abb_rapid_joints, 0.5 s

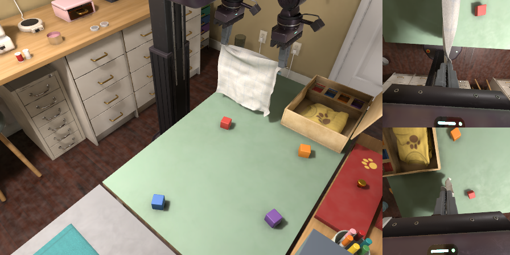R joints 108 23 -111 109 -72 5 -1, 445 -63 268, 10 -1 -99, -7 -100 0, 2. L joints 106 -1 -100 125 -69 12 33, 213 -48 267, -10 0 -99, -7 -100 0, 2. Torso joints 853. Base. Camera 688 -844 759, -44 54 -72, 79 62 -1
T_ROB_R: MoveAbsJ [107.9,23.0,-110.8,108.8,-72.0,5.0,-1.1], vmax, fine, tool0;
T_ROB_R: g_MoveTo 2.2;
T_ROB_L: MoveAbsJ [106.5,-1.3,-100.2,125.1,-68.7,12.1,32.8], vmax, fine, tool0;
T_ROB_L: g_MoveTo 2.2;
Set_torso [853.1];
Set_base [0.0,0.0,0.0];

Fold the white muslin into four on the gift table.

T_ROB_R: MoveAbsJ [107.5,22.3,-110.9,108.2,-71.8,4.8,-1.1], vmax, fine, tool0;
T_ROB_R: g_MoveTo 0.0;
T_ROB_L: MoveAbsJ [106.1,-0.9,-100.8,125.6,-68.5,11.5,32.6], vmax, fine, tool0;
T_ROB_L: g_MoveTo 0.0;
